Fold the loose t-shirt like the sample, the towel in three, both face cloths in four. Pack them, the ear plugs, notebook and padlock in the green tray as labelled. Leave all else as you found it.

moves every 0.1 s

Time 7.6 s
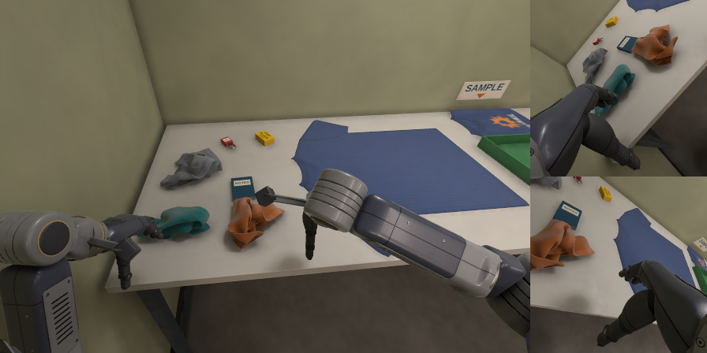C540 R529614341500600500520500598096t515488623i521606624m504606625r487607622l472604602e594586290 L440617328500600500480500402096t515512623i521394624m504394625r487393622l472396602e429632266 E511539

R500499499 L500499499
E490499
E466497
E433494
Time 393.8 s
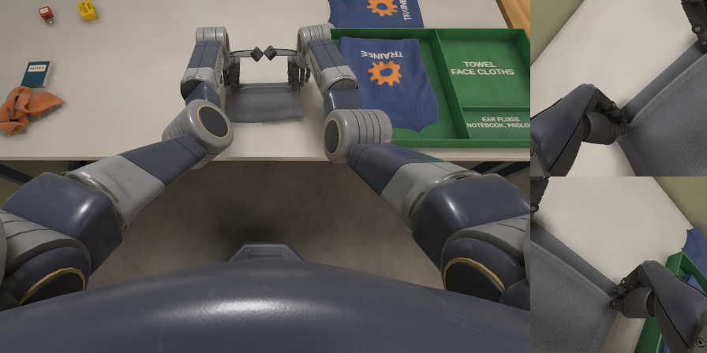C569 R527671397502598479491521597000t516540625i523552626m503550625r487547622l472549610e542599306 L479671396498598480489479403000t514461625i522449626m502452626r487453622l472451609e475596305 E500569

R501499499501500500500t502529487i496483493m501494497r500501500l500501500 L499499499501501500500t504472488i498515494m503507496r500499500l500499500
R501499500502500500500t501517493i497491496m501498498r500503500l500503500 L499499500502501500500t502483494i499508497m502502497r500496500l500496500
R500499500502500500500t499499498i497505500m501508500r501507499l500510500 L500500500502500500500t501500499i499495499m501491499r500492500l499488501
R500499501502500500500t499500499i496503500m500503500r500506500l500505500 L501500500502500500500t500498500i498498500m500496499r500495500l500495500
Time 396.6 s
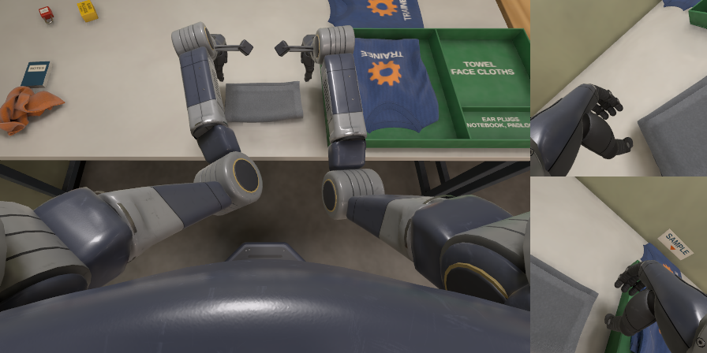C569 R534647390499600508500492600048t514515624i521578625m504579625r488579621l472581610e543617286 L472647391501600508498508400048t515485624i522421626m504422625r487421622l472419609e487606287 E500569

R508487479501502500500 L492487480
R506491484 L494491484500499500500m500499500
R503496491 L496496491
R501498497500500499500 L498499497500500500500
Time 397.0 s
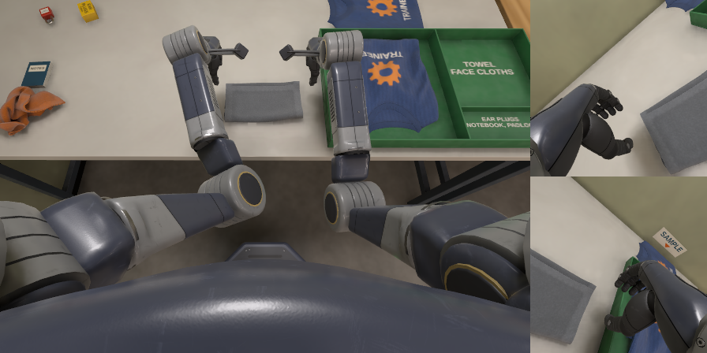C569 R536644385499600509501491600050t514515624i521579625m504579625r488579621l473582610e544620281 L470644386500600508499508400050t515486624i522421626m504421625r487420622l472418609e488609283 E500569

hold
hold
hold
hold
B500502500
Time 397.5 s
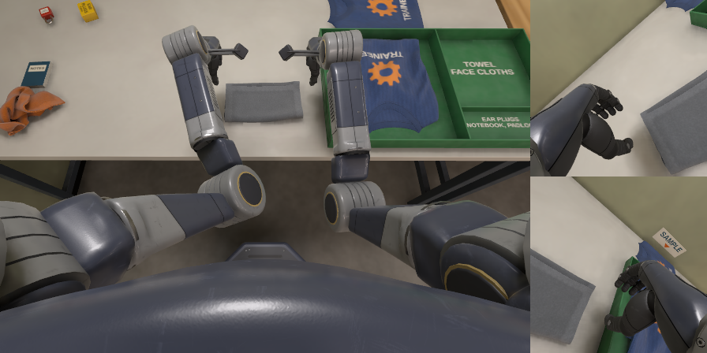C569 R536644385500600509501491600050t514515624i521579625m504579625r488579621l473582610e544620281 L470644386500600509499509400050t515486624i522421626m504421625r487420622l472418609e488609282 E500569

B501509500
B501518500
B501528500
R495499499 B501537500
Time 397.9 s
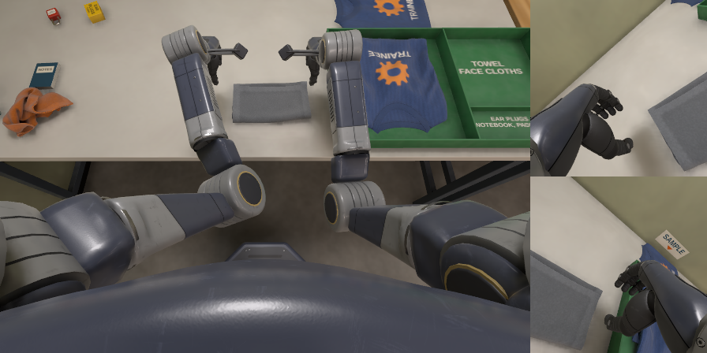C569 R536644385500600509501491600050t514515624i521579625m504579625r488579621l473582610e545620281 L469644386500600508499508400050t515486624i522421626m504421625r487420622l472418609e489609282 E500569

B501545500
B501552500
B502557500
B502561500
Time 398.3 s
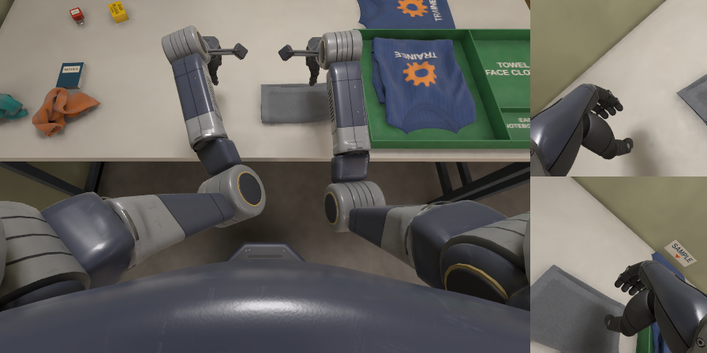C569 R536644385500600509501491600050t514515624i521579625m504579625r488579621l473582610e547620281 L469644386500600509499509400050t515486624i522421626m504421625r487420622l472418609e491609282 E500569

B502564500
B502566500
B502567500
B502565500
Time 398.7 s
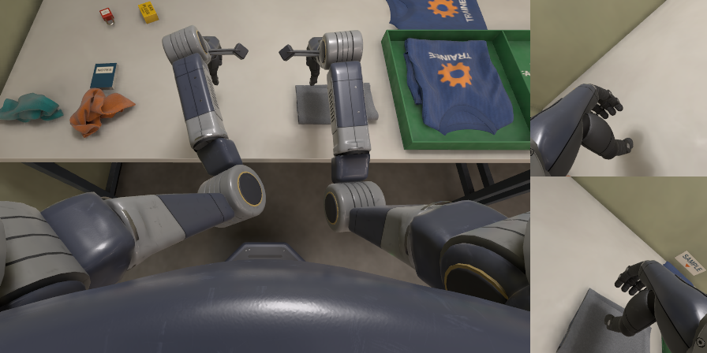C569 R537644385500600509501491600050t514515624i521579625m504579625r488579621l473582610e548620280 L470644386500600508499508400050t515486624i522421626m504421625r487420622l472418609e492609282 E500569

B502562500
B501558501
B501553501
B501546500
